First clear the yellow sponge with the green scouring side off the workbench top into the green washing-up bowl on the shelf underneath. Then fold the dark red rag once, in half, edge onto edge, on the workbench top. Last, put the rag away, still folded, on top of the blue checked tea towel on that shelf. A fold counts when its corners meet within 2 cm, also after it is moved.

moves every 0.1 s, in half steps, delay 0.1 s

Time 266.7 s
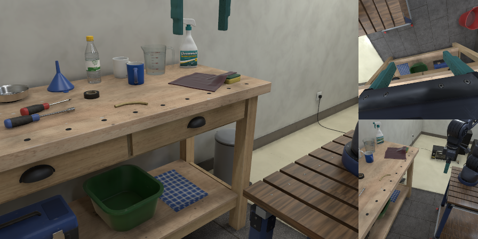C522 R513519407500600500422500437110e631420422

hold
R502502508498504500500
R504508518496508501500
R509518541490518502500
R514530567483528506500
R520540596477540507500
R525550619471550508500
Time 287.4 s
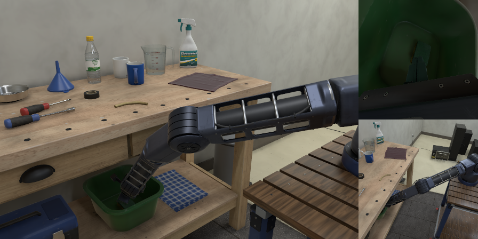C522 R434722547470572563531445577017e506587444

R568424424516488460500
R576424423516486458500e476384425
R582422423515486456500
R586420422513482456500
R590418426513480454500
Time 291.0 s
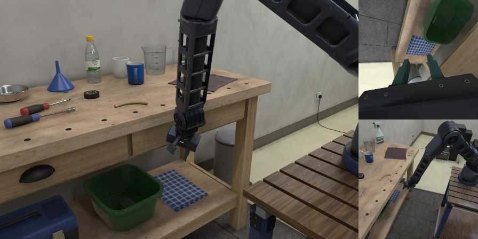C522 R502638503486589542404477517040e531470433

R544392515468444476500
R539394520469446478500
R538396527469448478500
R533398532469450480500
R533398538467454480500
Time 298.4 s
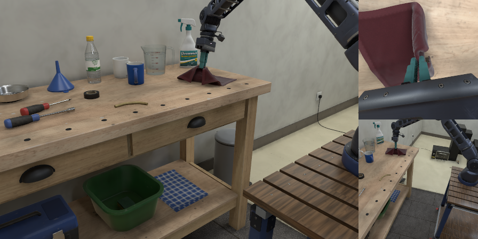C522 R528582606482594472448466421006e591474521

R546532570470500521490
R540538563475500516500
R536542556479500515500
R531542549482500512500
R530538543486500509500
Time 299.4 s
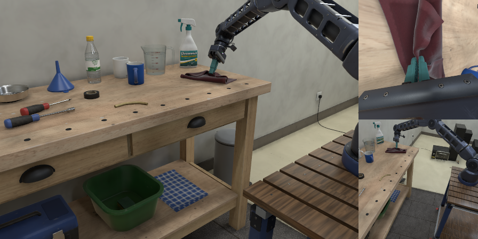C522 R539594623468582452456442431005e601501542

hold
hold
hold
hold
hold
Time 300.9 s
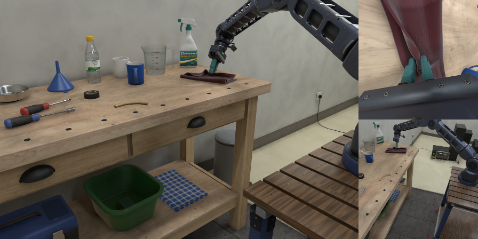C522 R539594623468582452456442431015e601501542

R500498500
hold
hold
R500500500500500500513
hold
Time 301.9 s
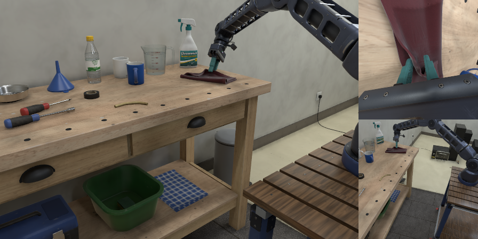C522 R540591623473584453464445424027e600500541

R493450485539410508500
R488468474543398509487
R483486467547392508500
R478496462547390510495
R475502460549390510500
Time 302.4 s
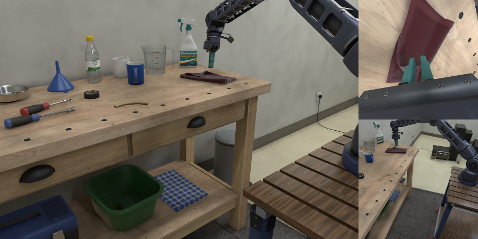C522 R537584618494595468524470408007e595487532

R475506460547390510500
R474510463545398509500e497418437
R475518469539410508500
R481532477530434506500
R491542488519458504514
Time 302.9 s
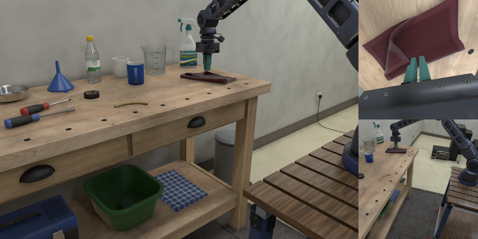C522 R532587611501600495578497438007e595472522

R500544500
R507538513504492501540
R515526523500498500530
R521514532500500500538
R524506538
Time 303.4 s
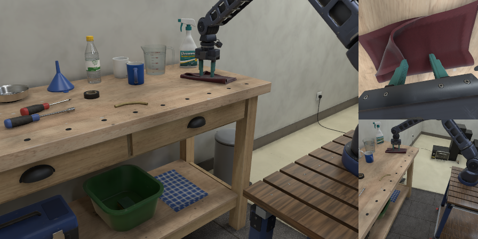C522 R534594614500600499584500445071e596475524

R525500540500500500532
R525500540
R527500539500500500510
R527500539
R527498539
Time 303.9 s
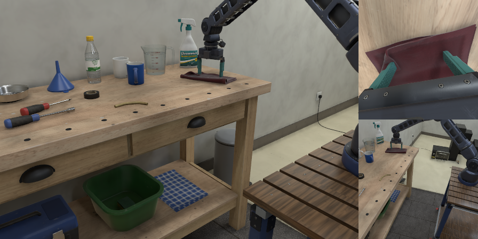C522 R539594621500600499584500445110e598478527

R522492538
R522482534500500500496
R523466520
R527450500502500502478
R540452465503500503500
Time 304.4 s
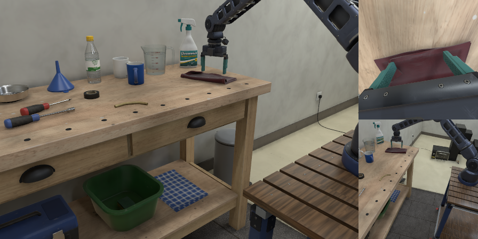C522 R544590627500600500584500445096e601479529

R552464430506500507472
R565482400506500509500
R568496385506500511492
R562502397
R546504419503500505500
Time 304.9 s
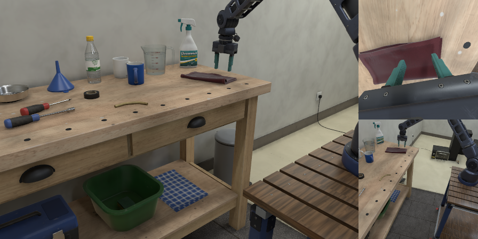C522 R555586610494600504584507446060e612461516

R528502451
R515502474500500502500
hold
hold
hold
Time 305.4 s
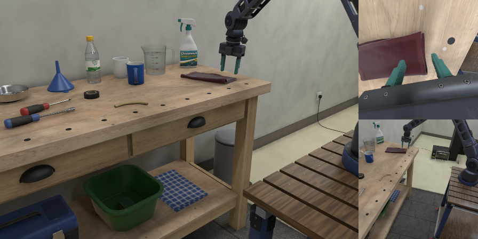C522 R558587604493600504584508446060e615456513

hold
R498506500
R497518503
R495534505
R494550509
R494556509
R496552509502500502500
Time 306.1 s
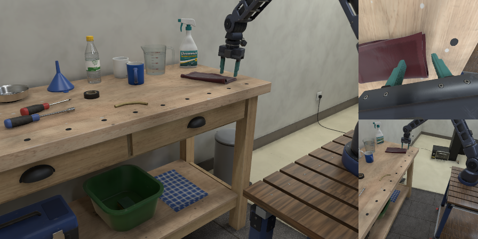C522 R558592604493600504584508446060e613460516

R497540507
R499526504
R498514502
hold
R498508500
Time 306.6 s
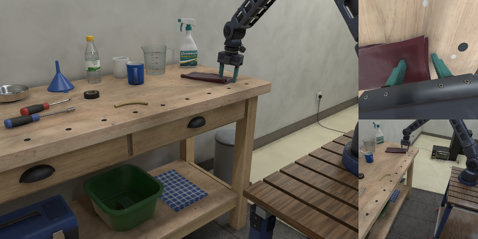C522 R557597605493600505584509446060e613462518

R500506500
R500504500
hold
R500504500500500500493
hold
hold
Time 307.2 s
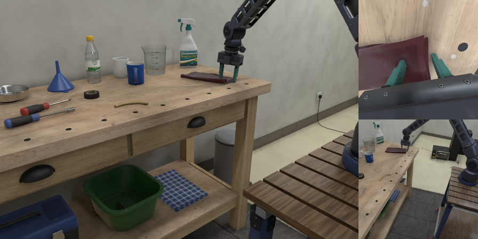C522 R557597605493600505584509446060e613462518

hold
R500502500
hold
R498504500500500500490
R497504503500500502490
R495504503500500502494
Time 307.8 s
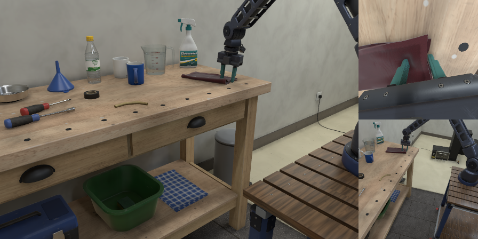C522 R557598606492600505584509446044e613462518

R493502506501500504500
R491502506503500503493
R491504506503500503500
R491504506503500503493
R491502504503500503500
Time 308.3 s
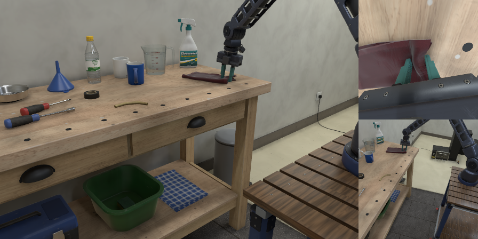C522 R555597607490599507583512446025e613462518

R491504504503500505493
R489502504504500507500
R491504506506500509491
R489502506506500511491
R491504506507500513495
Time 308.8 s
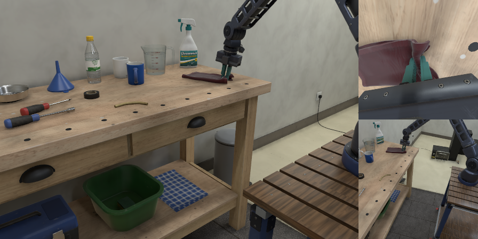C522 R554597608485598510583518446011e615462519

R491502504507500513495
R493502504506500511495
R494502501506500507495
R496502501
hold
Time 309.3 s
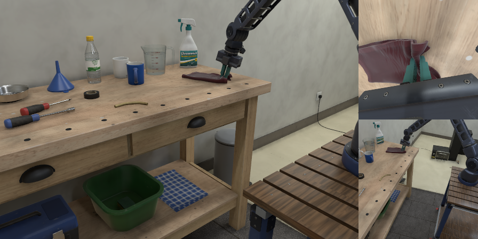C522 R552597609479597514581525447009e618462519

hold
hold
R500490498501502504500
R499476496504504507500
R498444490507510515500
R496412482511514522500
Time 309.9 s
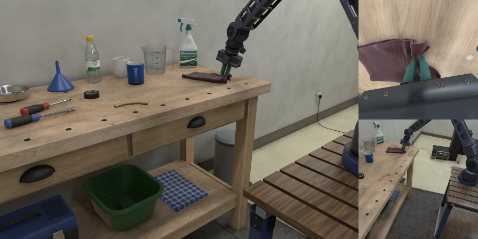C522 R552595608477596516580528447009e620459517

R500374469511520530500
R507350456510524537500
R516340441504524536500
R526344429495524534500
R539356416483520528500
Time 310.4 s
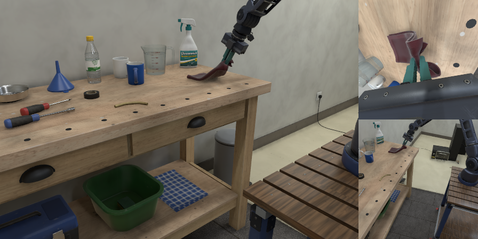C522 R553570601461588526564546439009e636444500

R553372403474516524500e573432384
R572394385463510518500
R587422369451502510500
R601470360444494504500
R607516361442488498500
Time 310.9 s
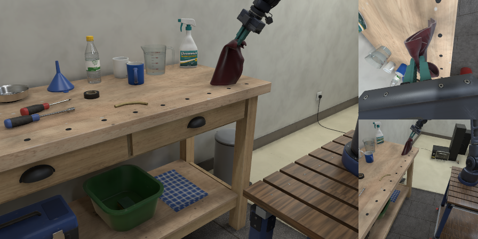C522 R565548580451586512552540425009e648433478

R601574380454482495500
R586620404472480492500
R566658437491480494500
R545678464507482494500
R528686488522484495500
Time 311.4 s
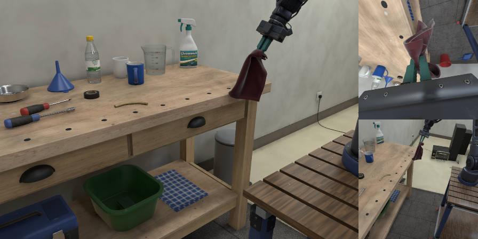C522 R582566560454588487561522424009e656436484

R515686503530486498500
R505684513536490498500
R496682521539492500500
R489678525541496499500
R483674528543498501500
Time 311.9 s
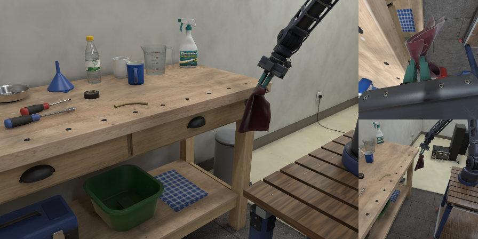C522 R584602562455589502567535435009e663453507

R478668529544500503500
R474662530542502503500
R468654531542506505500e520658623
R464648532540510506500e515668617
R460642533538514506500e511680610
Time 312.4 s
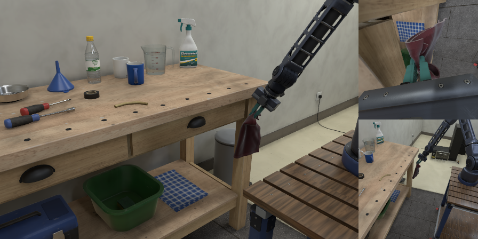C522 R580635568454585526566553446008e667481531

R454634534539516508500
R452618533535518509500
R454600532531518512500e495666571
R461574527525514511500e494632550
R470550521518512508500e497598533
